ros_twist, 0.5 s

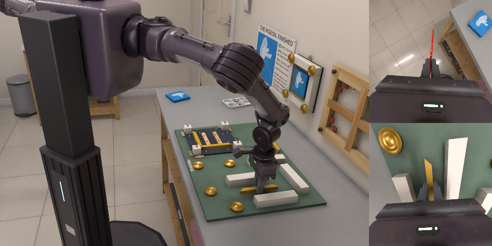R 200 -533 26, 0 0 -100, 71 70 0, 13. L 439 362 197, 41 8 -91, 18 -98 0, 3. Base. Camera -651 -784 725, 74 48 -47, 55 -84 1

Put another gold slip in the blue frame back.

right_twist: {linear: {x: 0.075, y: 0.063, z: 0.080}, angular: {x: 0.00, y: 0.00, z: 0.46}}
right_gripper: {position: 0.000}
left_twist: {linear: {x: -0.001, y: 0.000, z: 0.000}, angular: {x: 0.00, y: 0.00, z: 0.00}}
left_gripper: {position: 0.000}
cmd_vel: {linear: {x: 0.000, y: 0.000}, angular: {z: 0.000}}
